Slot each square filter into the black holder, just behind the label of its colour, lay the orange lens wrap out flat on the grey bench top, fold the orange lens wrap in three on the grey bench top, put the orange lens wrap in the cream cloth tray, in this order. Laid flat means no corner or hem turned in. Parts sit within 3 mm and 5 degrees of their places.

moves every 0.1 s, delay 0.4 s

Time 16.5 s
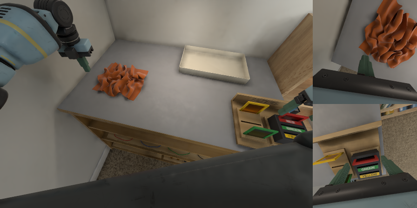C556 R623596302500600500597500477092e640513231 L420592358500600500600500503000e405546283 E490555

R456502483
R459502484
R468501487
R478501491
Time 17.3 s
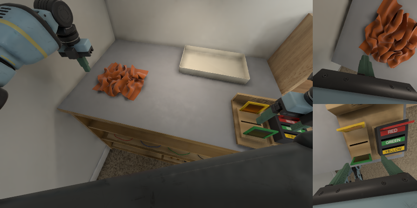C556 R593594289501600500597499476092e640513235 L420592358500600500600500503000e405546283 E490555

R500505500
R500511500
R500517500
R500519501
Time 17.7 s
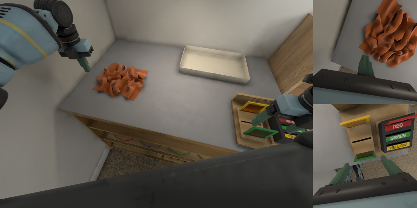C556 R591594289500600500597500476092e640514235 L420592358500600500600500503000e405546283 E490555

R500517500
R500513500
R500507500500499500500
hold
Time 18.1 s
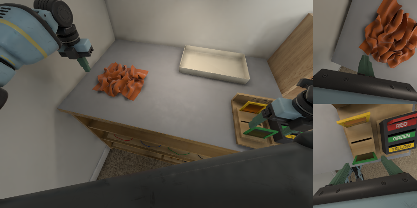C556 R591600289500600500597500476092e641517238 L420592358500600500600500503000e405546283 E490555

hold
R500500500500500500476
hold
hold
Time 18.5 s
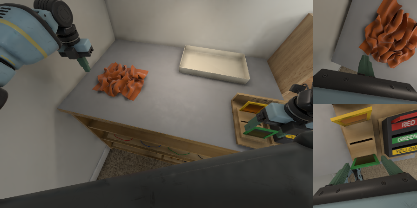C556 R591604289500600500597500477092e641519239 L420592358500600500600500503000e405546283 E490555

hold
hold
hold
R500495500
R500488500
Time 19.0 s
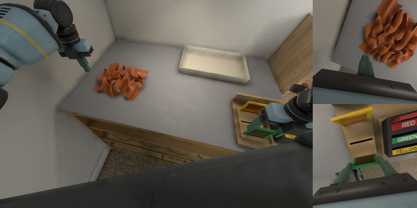C556 R591604289500600500597500477075e641519239 L420592358500600500600500503000e405546283 E490555

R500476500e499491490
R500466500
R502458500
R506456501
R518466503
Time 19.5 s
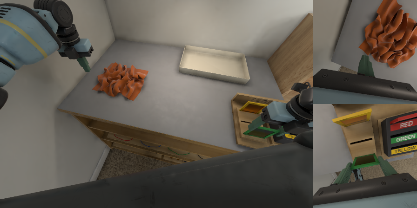C556 R591600289500600500597500477075e641516237 L420592358500600500600500503000e405546283 E490555

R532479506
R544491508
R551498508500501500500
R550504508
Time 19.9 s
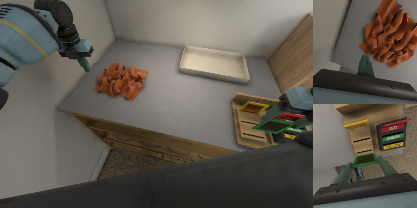C556 R593583289501600500597500477075e639509229 L420592358500600500600500503000e405546283 E490555

R544509507
R530519505
R516526503
R506523501
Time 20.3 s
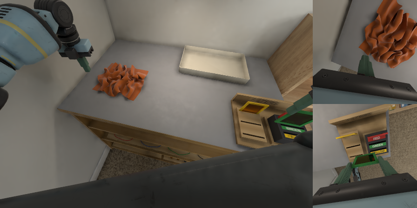C556 R612580293499600500597501476075e638507222 L420592358500600500600500503000e405546283 E490555

R501514500
R499506500
hold
R500500500
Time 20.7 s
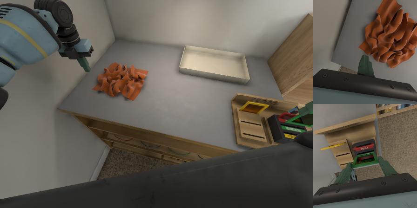C556 R623588295499600500597500476075e639510223 L420592358500600500600500503000e405546283 E490555

hold
hold
R500499500
R500498500
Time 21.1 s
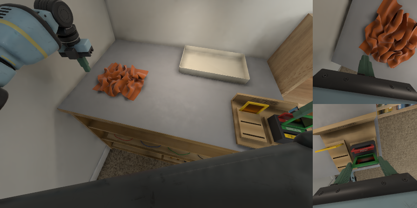C556 R623591295500600500597500476075e639510224 L420592358500600500600500503000e405546283 E490555

R500499501
R500502501
R500505500
R500506500
R500504500
hold
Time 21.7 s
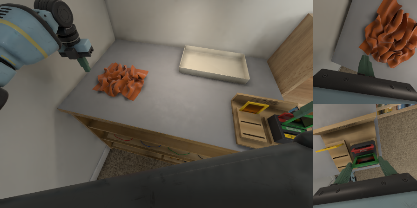C556 R623590295500600500597500476075e639510224 L420592358500600500600500503000e405546283 E490555

hold
R500507499
R500515499
R500520500
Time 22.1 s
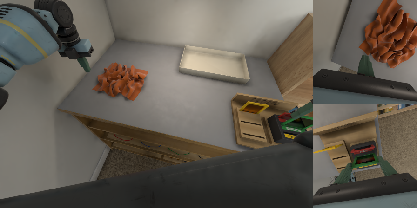C556 R623592295500600500597500476075e639510224 L420592358500600500600500503000e405546283 E490555

R500520500
R500515500
R500509500500500500517
hold
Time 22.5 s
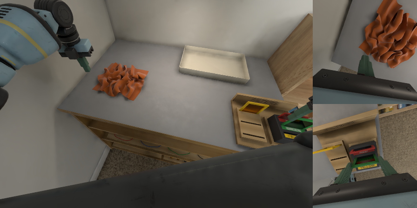C556 R623596295500600500597500476075e639511225 L420592358500600500600500503000e405546283 E490555

hold
hold
hold
hold
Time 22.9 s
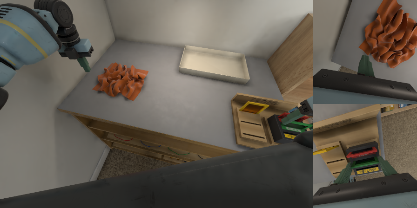C556 R623602295499600500597500476089e640513228 L420592358500600500600500503000e405546283 E490555

R500494500
R499487501
R497479503
R493477506
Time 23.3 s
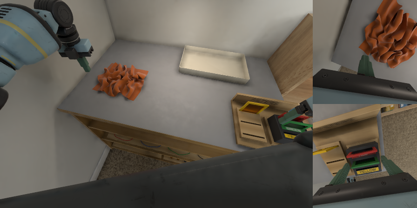C556 R623602295500600500597500476092e640513228 L420592358500600500600500503000e405546283 E490555

R483483513
R474493521
R468500525
R466503527e508541535
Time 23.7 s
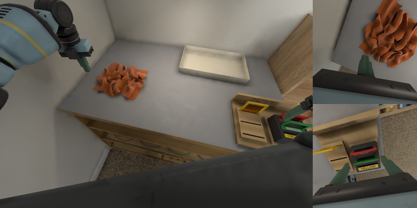C556 R622595296500600500597500476092e640512226 L420592358500600500600500503000e405546283 E490555

R466504527
R467504525
R474502520
R482502514
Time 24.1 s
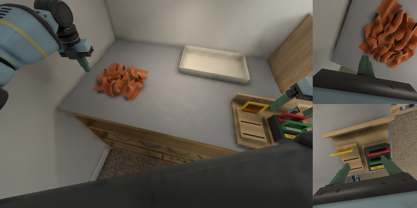C556 R610592304500600500597500476092e642518234 L420592358500600500600500503000e405546283 E490555

R491501507
hold
hold
hold
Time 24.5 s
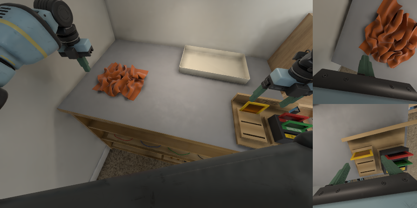C556 R597593315500600500597500476092e642546252 L420592358500600500600500503000e405546283 E490555

R501505501500499500500
R502511502
R502516502
R501519501
R500518500
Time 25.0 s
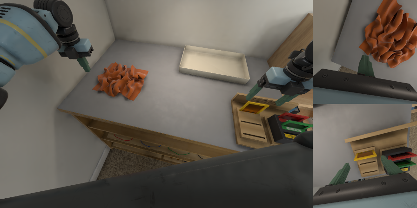C556 R597594315500600500597500476092e642548253 L420592358500600500600500503000e405546283 E490555

R500514500
R500507500
hold
hold
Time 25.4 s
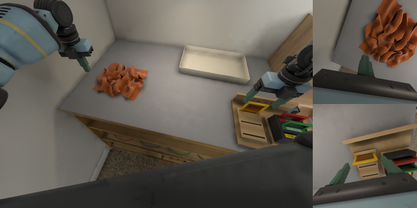C556 R597601316500600500597500477092e642549252 L420592358500600500600500503000e405546283 E490555

R500500500500500500476
hold
hold
hold
